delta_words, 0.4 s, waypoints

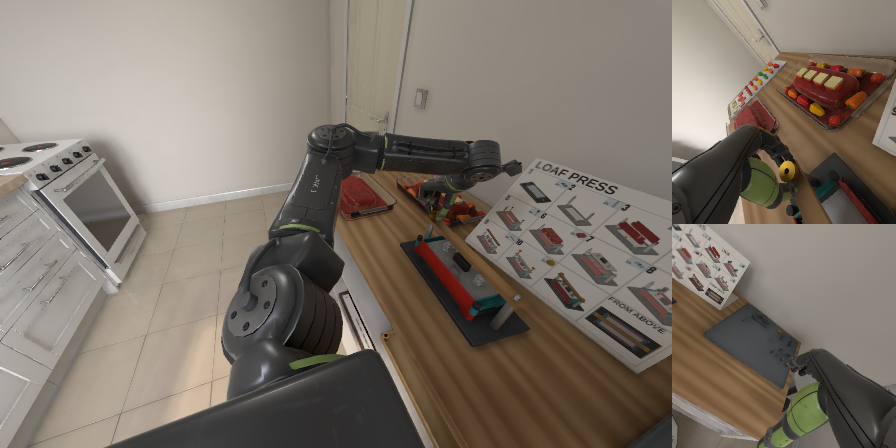R 339 133 -272, 0 100 0, 94 0 33, 96, tips 15 -12 123, 21 106 124, 4 106 125, -12 107 122, -28 104 102. L 285 364 532, 0 100 1, 12 1 -99, 25, tips 14 -26 125, 24 -66 126, 6 -66 126, -10 -40 66, -22 -39 60. Base. Head 71 37. Camera 498, 0 61 80, 100 0 0

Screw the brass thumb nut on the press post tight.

R left 1 tipaway 0t500500500i500500500m500500500r500500500l500500500 L right 0 tipnear 1 cw 35 close 18t502480494i498509496m500508496r500500497l501500497 B500500500
